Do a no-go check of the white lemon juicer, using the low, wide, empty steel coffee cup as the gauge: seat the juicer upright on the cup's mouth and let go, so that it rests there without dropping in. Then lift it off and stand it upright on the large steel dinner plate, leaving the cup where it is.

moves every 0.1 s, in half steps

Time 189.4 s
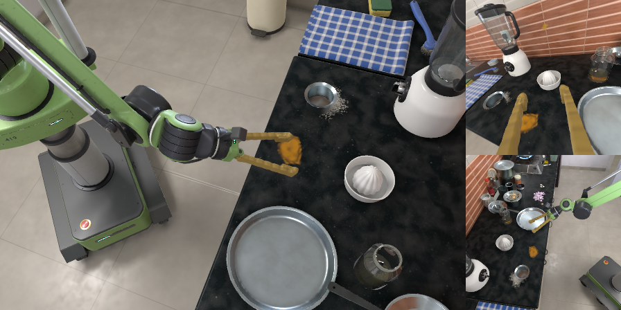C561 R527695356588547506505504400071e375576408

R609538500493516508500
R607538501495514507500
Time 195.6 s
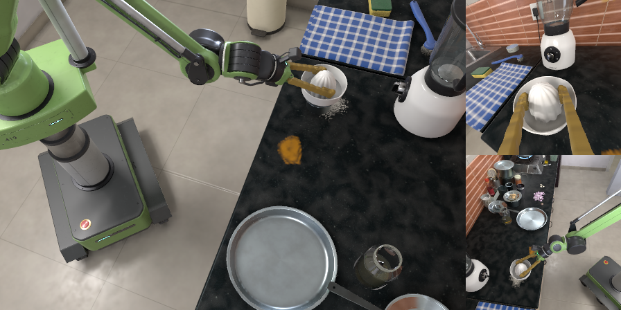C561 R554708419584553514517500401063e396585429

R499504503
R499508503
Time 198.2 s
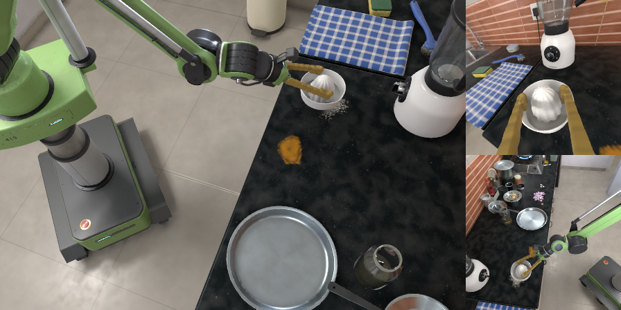C561 R551707419584553514517500401072e395584429

R469448497498500501500
R463446495
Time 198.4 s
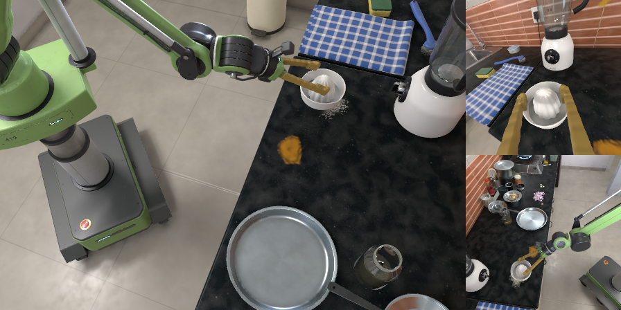C561 R548701418583553514517500401072e391580429

R467454498499500503500
R475470500
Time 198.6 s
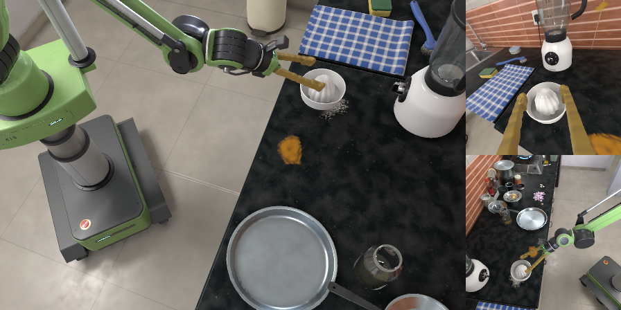C561 R545697417583554514517500401072e385577430

R488484499
hold
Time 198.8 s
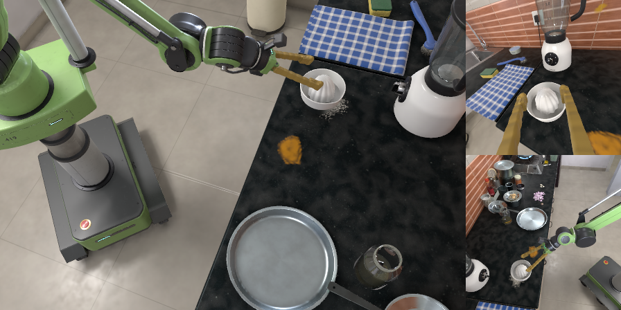C561 R544696417583554514517500401072e383576430

hold
hold
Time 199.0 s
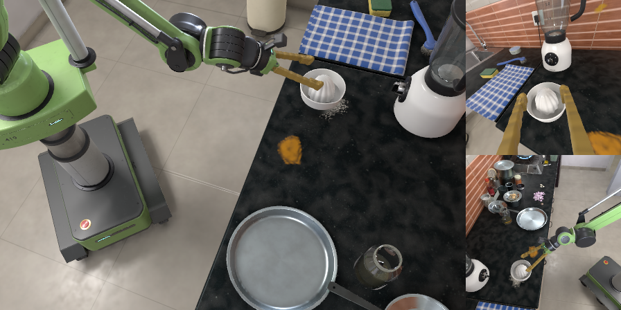C561 R544696417583554514517500401072e383576430

hold
hold
R500500504
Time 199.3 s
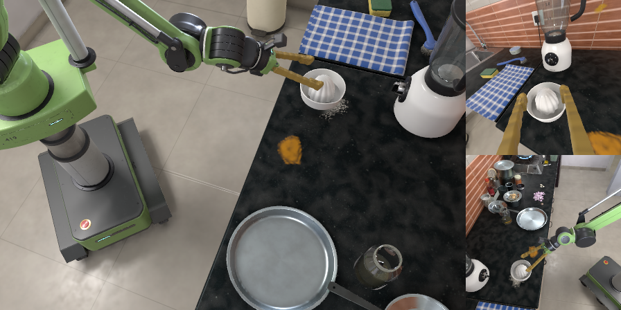C561 R544696417583554514517500401072e383576430

hold
hold
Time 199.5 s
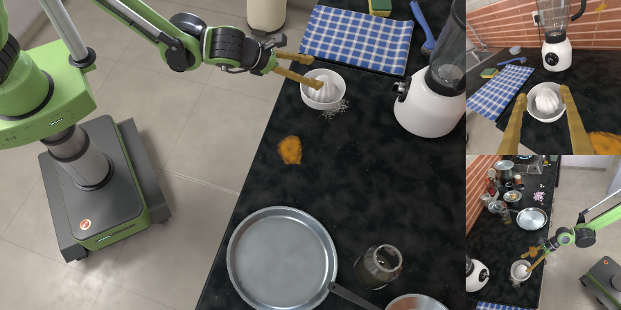C561 R544696417583554514517500401072e383576430

hold
R511512503
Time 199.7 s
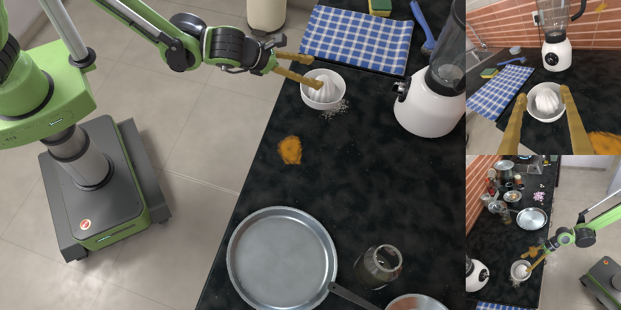C561 R544696417583554514517500401072e383576430

R523528505
R536544508
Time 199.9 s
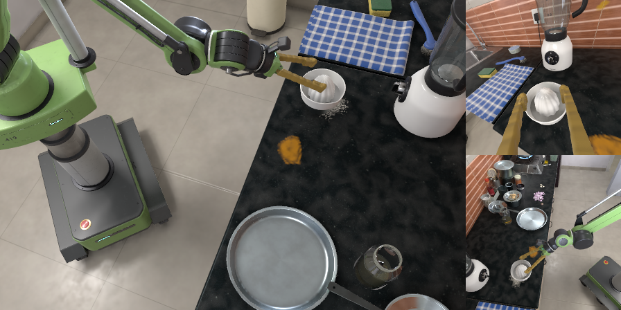C561 R547700418583554514517500401072e386578430

R538550507
R530548504
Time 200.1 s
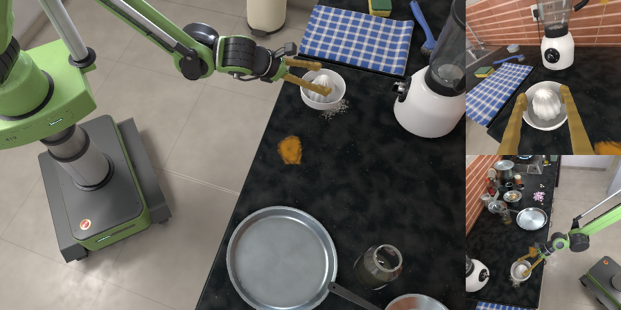C561 R551706418583554514517500401072e392581429

R521542505
R512530505
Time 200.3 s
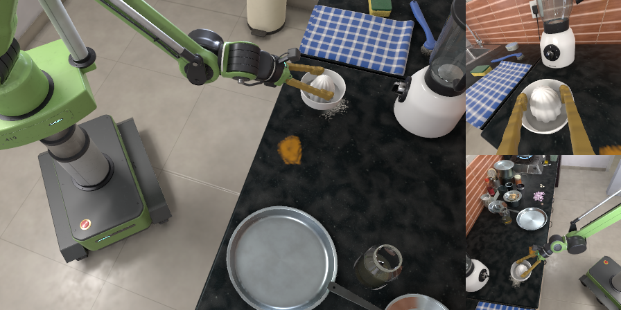C561 R553710419583554514517500401072e396584429

R509526504
R504516503
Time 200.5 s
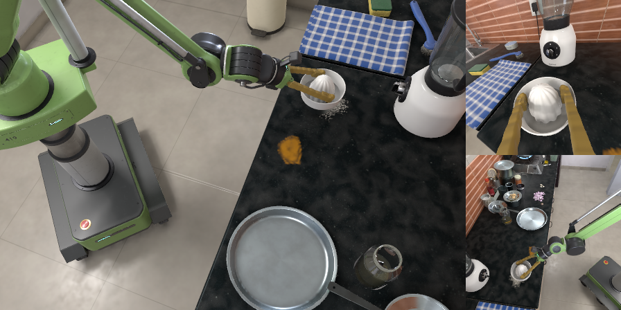C561 R554712419583554514517500401072e399586428

hold
hold
hold
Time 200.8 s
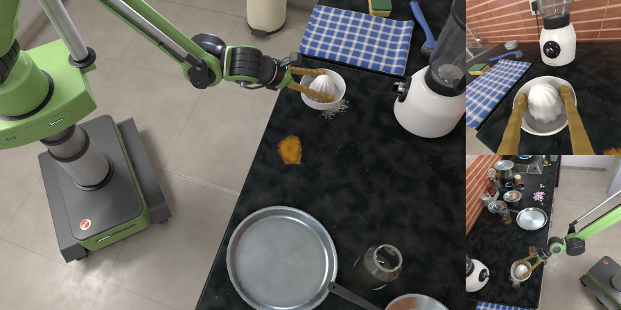C561 R554713419583554514517500401072e399587428

R501498502500500500483
hold
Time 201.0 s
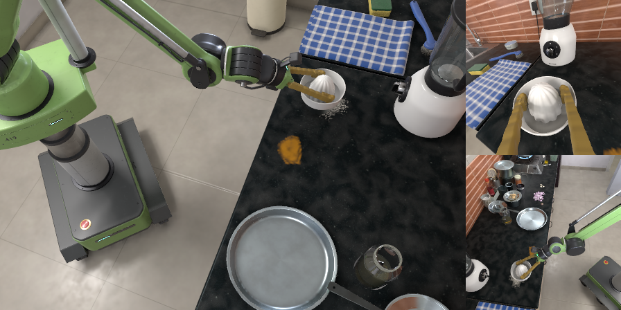C561 R554713419583554514517500401071e399587428

hold
hold
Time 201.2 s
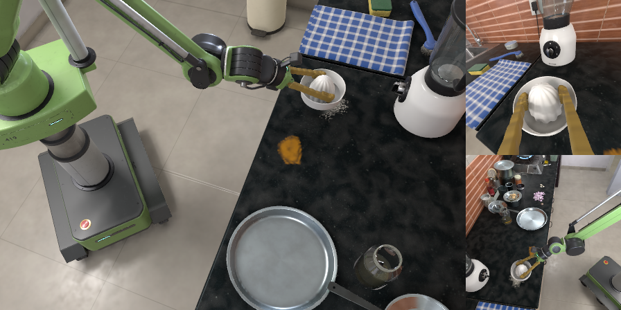C561 R554713419583554514517500401064e399587428

hold
hold
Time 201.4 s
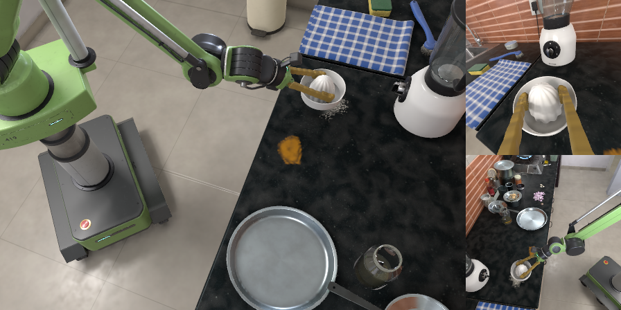C561 R554713419583554514517500401063e399587428

hold
hold
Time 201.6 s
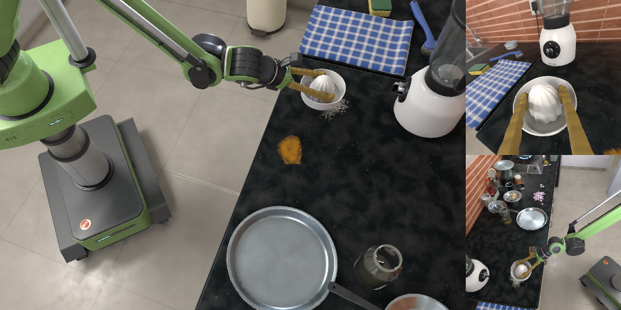C561 R554713419583554514517500401063e399587428

R497496499
R493486488
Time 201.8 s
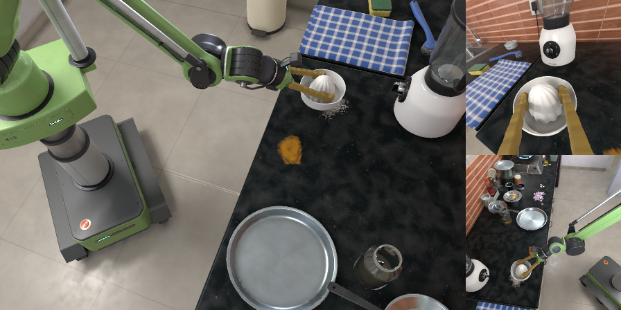C561 R554712418583554514517500401063e399587428

R489472472
R481466444500502500500
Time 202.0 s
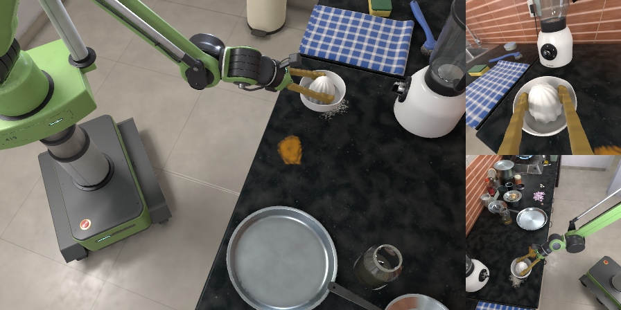C561 R553709414583554514517500401063e397585427

R472466419500504500500
R467474402500508500500
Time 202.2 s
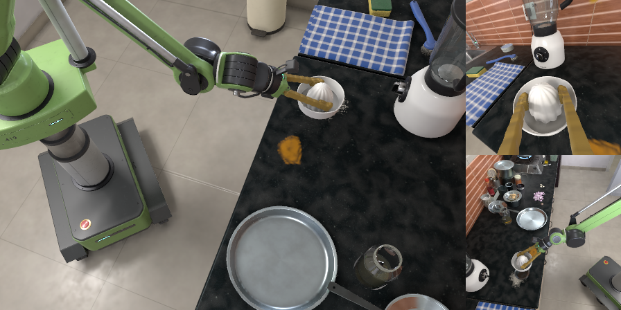C561 R550706405583554513515500401063e394583424

R466480396499512498500
R468490395499514498500
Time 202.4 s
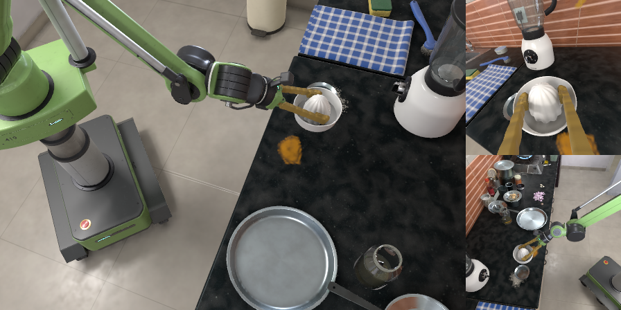C561 R546705394584554509511500401063e391582421

R467494393500516500500
R467496393498516501500
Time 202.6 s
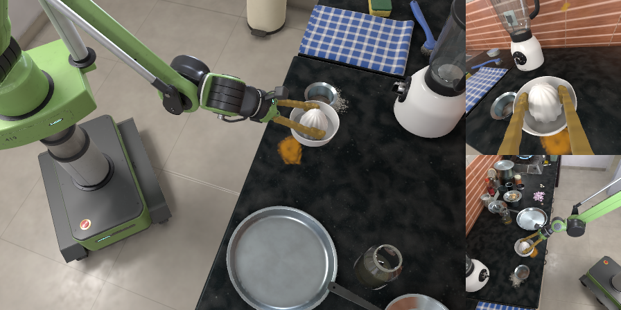C561 R543705382584554505506501400063e389581418

R464496392498518501500
R465496394498518501500
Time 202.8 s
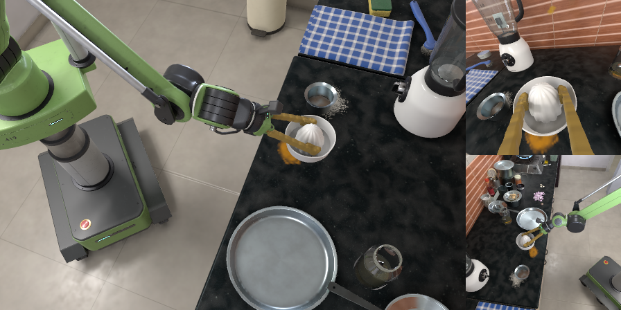C561 R539705371584554500500500400063e387581415

R466498391500520500500
R467496393500520500500
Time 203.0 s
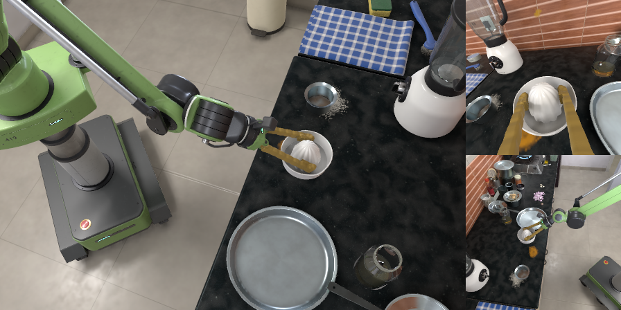C561 R536705359584554494493500400063e386581411

R465498394498520501500
R465498394498518501500
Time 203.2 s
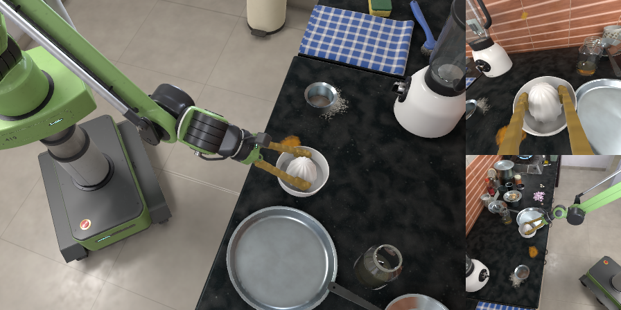C561 R533705351583554490488500401063e384581408

R465500394500518500500
R467506393500518500500
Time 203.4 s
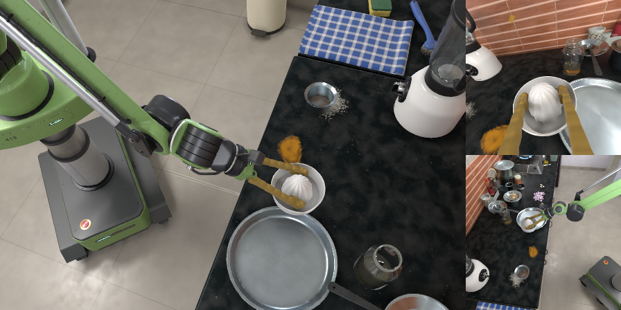C561 R528705336582554484480501402063e383581405

R466514396497518499500
R467526397497516499500
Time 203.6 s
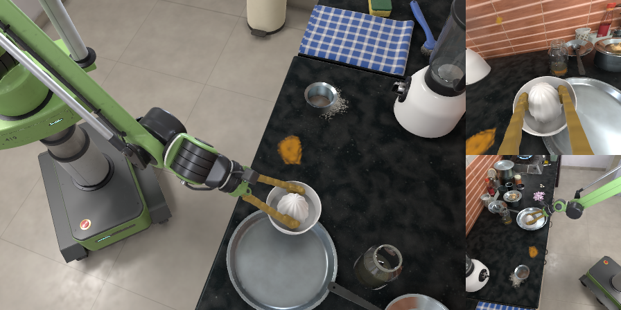C561 R525707325582554479475500403063e383583401

R467538402500514500500
R473550412501512502500
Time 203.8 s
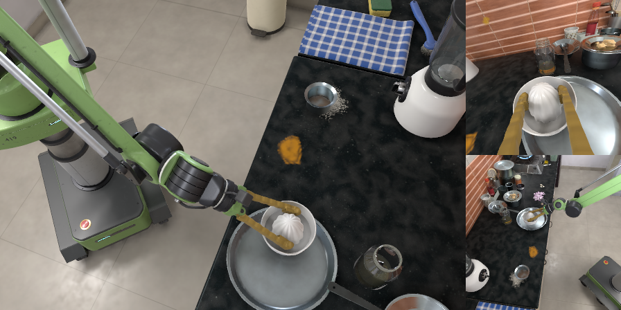C561 R522712315581554475471500404063e385586396

R476556427498510501500
R483550448498506501500
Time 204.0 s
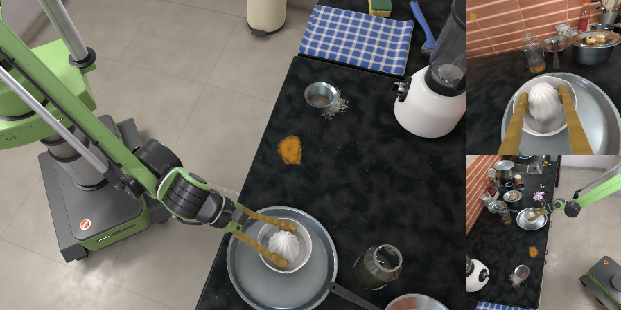C561 R520717309580554473468500405063e387590391

R490538469
R493518488
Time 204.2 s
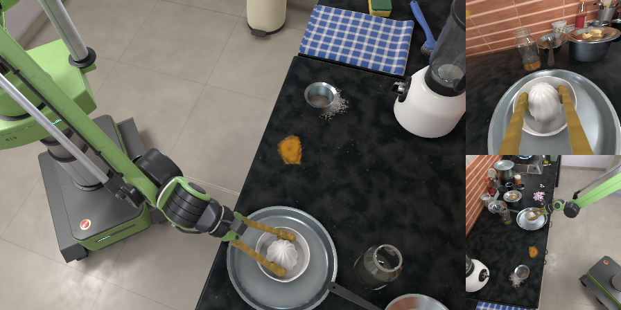C561 R519722305580554472467500406063e388593388

R496504497
hold
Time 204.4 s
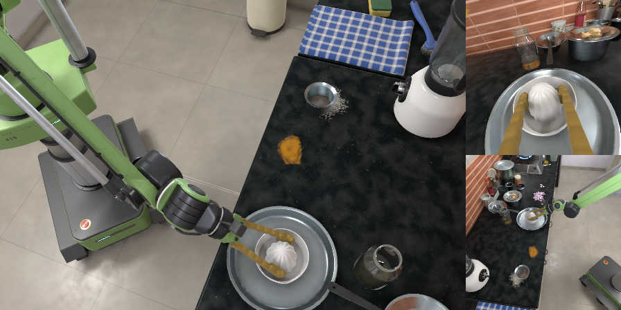C561 R519722305579554472467500406063e389593387

hold
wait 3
R498494501
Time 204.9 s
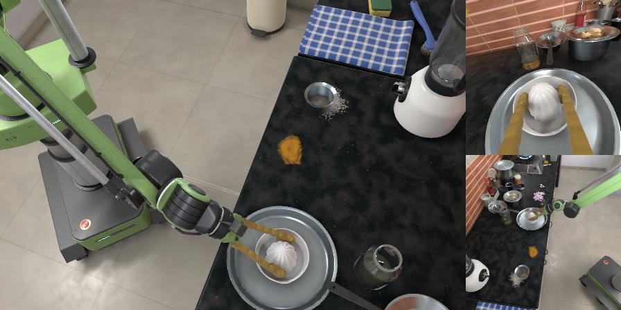C561 R519722305579554472467500406063e389593387

hold
hold
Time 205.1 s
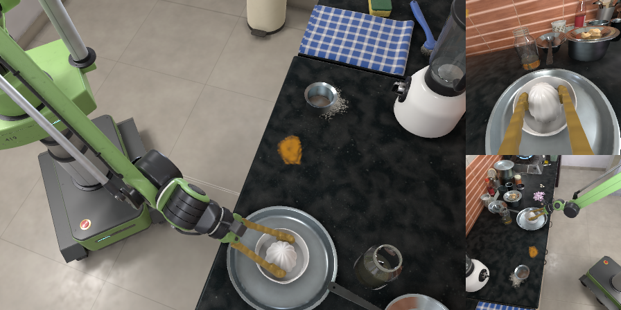C561 R519722305579554472467500406063e388593387

hold
hold
R499502503
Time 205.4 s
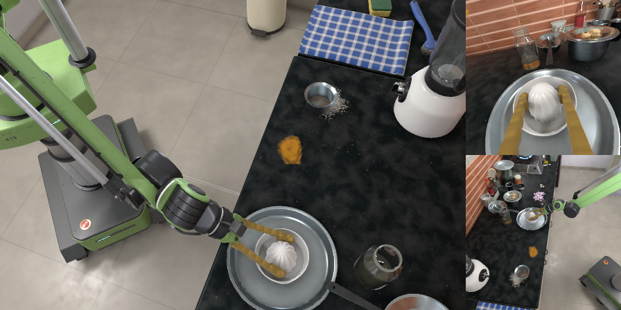C561 R519722305579554472467500406063e388593387

R499506503
R501508502
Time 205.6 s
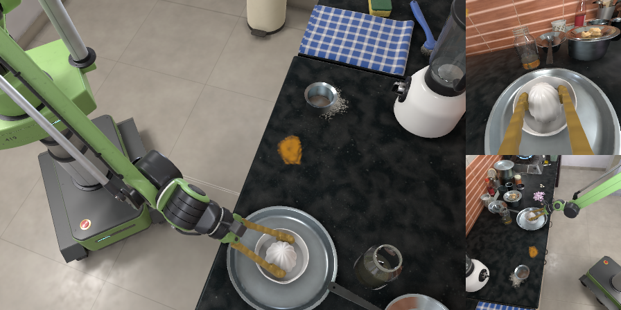C561 R519723305579554472467500406063e389593387

R501508502
R498510501
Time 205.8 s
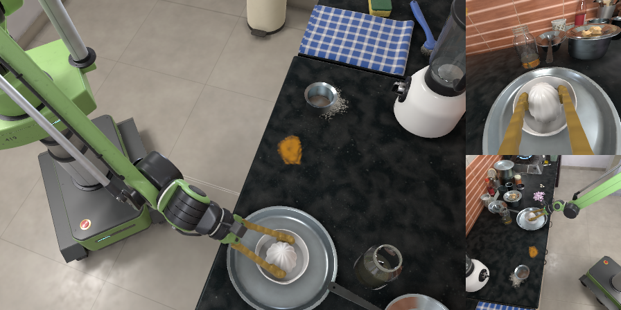C561 R519724305579554472467500406063e389594386

R498510501
R498508501
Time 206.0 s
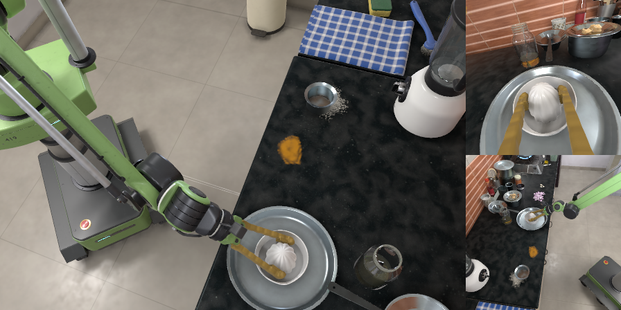C561 R519725305580554472467500406063e390595386

R498496501
R499496503
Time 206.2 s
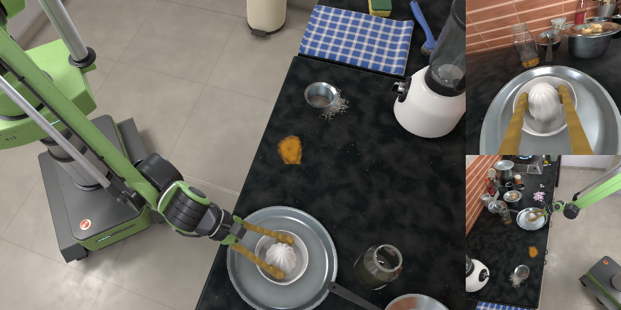C561 R519725305580554472467500406063e390595386

hold
hold
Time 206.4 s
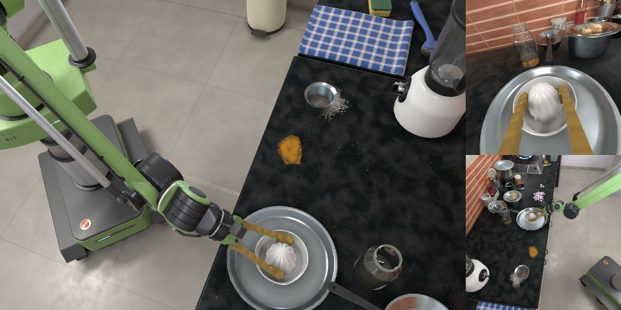C561 R519725305579554472467500406063e390595386

hold
hold
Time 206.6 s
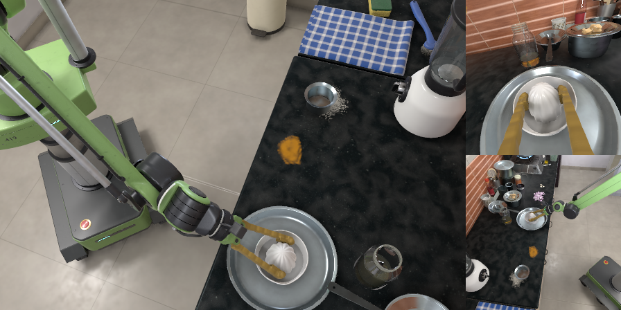C561 R519725305579554472467500406063e390595386

R501498502500500500510
R501498502500500500508
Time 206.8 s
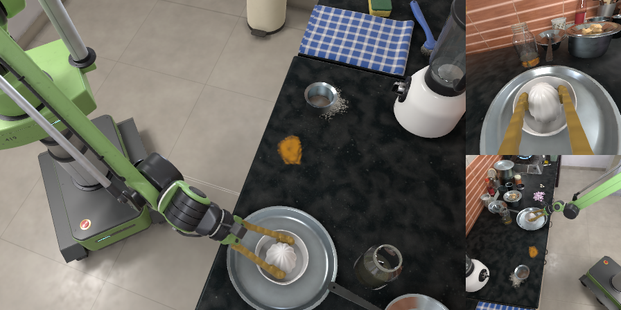C561 R519725305579554472467500406065e390595386

hold
hold
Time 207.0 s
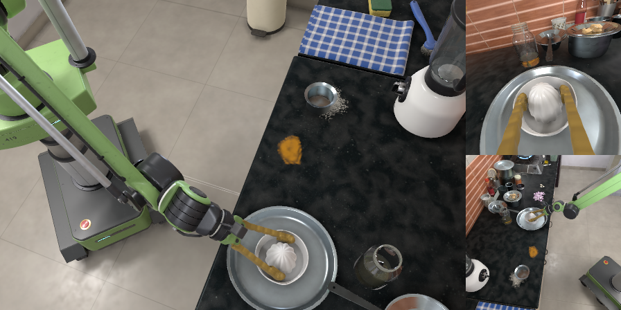C561 R519725305579554472467500406071e390595386

R498496501
R496488502
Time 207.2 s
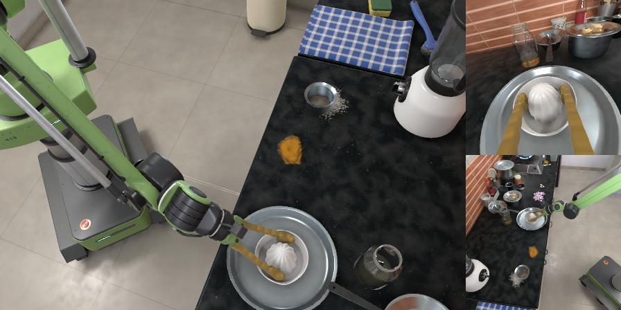C561 R519725305579554472467500406071e390595386

R493476504
R486462508
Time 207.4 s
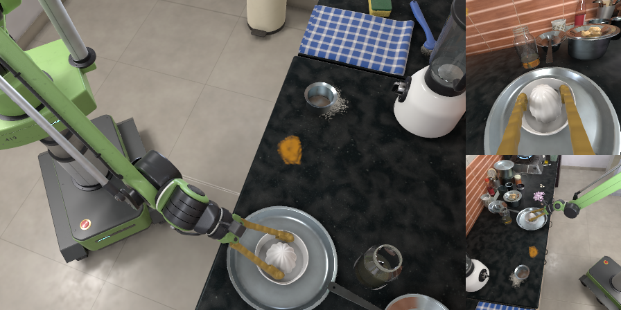C561 R518722305579554472467500406071e389593387

R480454509
R472446511
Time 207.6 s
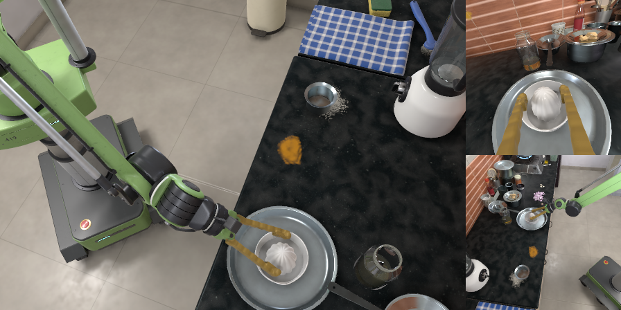C561 R516717306579554472467500406071e386590389

R466444514
R466452514
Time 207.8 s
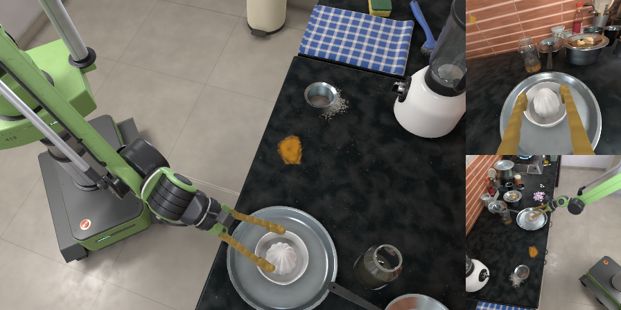C561 R512712307579554472467500406071e382586392

R474464512
R485480506
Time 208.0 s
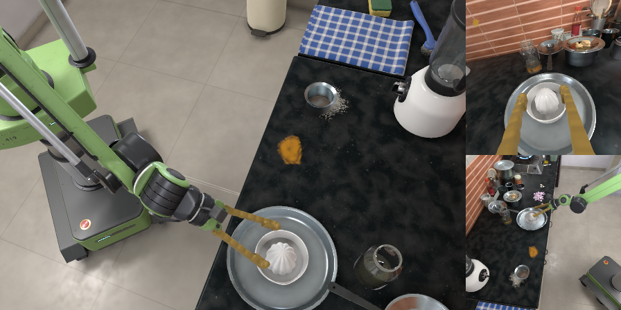C561 R510709308579554472467500406071e378583394

R495492503
hold
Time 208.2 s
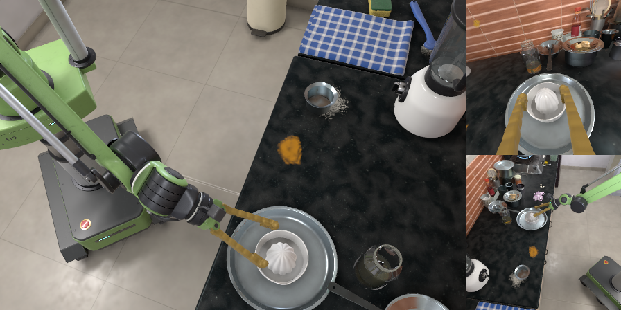C561 R509709308579554472467500406071e378582394

hold
R489488506500500500525
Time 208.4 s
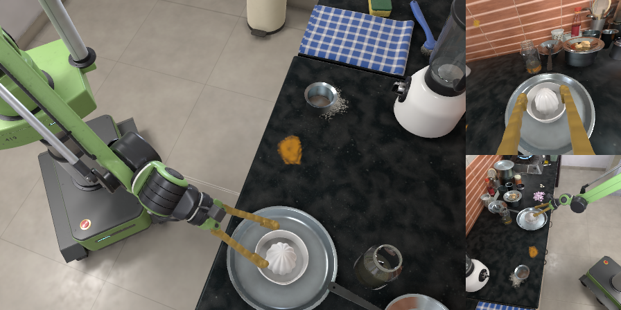C561 R509709308579554472467500406071e378582394

R480476509
R466462514
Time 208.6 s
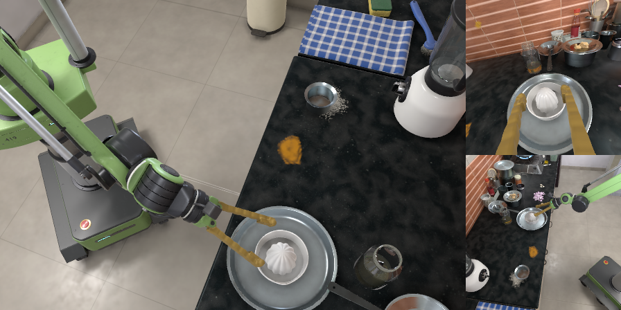C561 R507706309579554472467500406080e376581395

R457452517
R453448519
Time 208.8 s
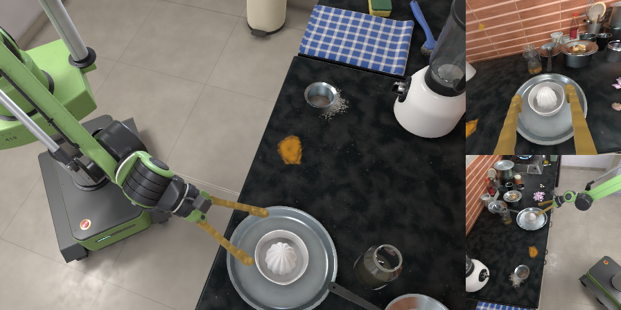C561 R502701311579554472467500406096e371577398

R455450518
R466460514
